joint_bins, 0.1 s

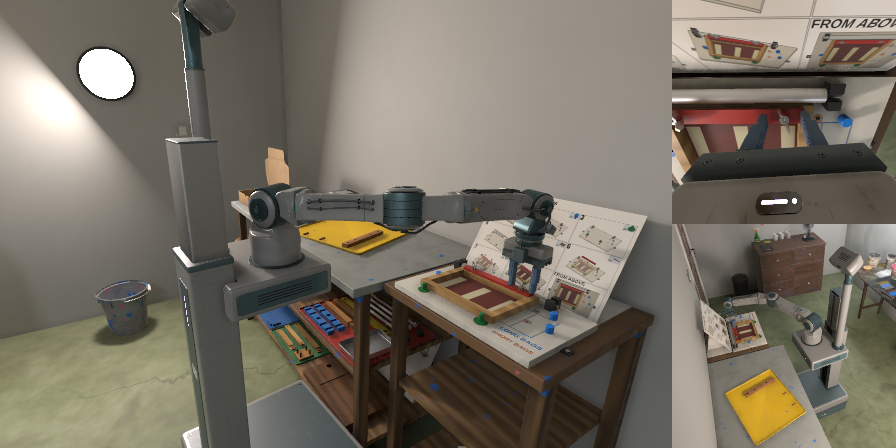R joints 68 84 81 53 -79 86 -17, 561 -472 64, 1 0 -100, 0 -100 0, 47. Torso joints 514. Base. Camera -377 -947 522, 54 79 -29, 82 -57 -1

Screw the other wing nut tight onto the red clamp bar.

128 128 128 128 128 128 132 16 128 128 128 128
